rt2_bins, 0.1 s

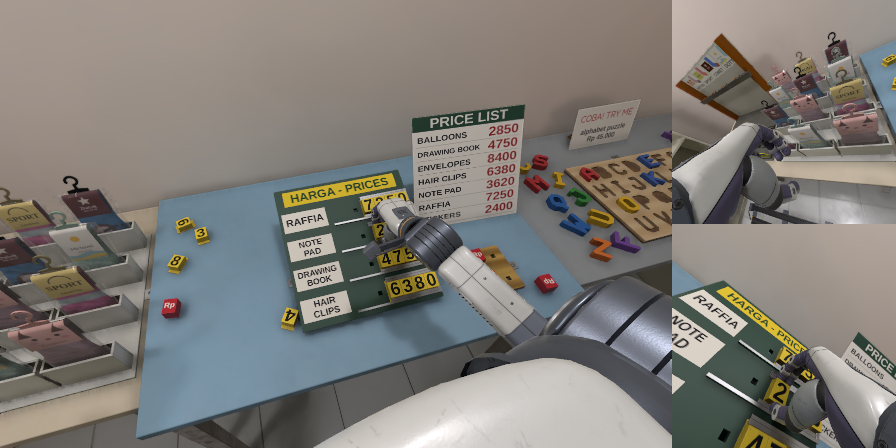R 487 -383 99, 33 -9 -94, 91 -24 34, 29, tips 15 24 124, 23 69 125, 6 68 125, -10 43 56, -22 42 51. L 470 390 264, 0 1 -100, -97 -25 0, 37, tips 15 -20 124, 24 -73 125, 6 -73 125, -10 -41 66, -21 -39 59. Base. Head -31 49. Camera 117 -39 695, 56 -33 -76, -51 -86 0

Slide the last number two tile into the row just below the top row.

0 125 119 128 128 128 128 216 128 128 128 128 128 128 128 128 128 128 128 128 128 128 128 128 128 128 128 128 128 155 128 128 128 128 128 128 128 128 128 128 128 128 128 128 128 128 128 128 128 128
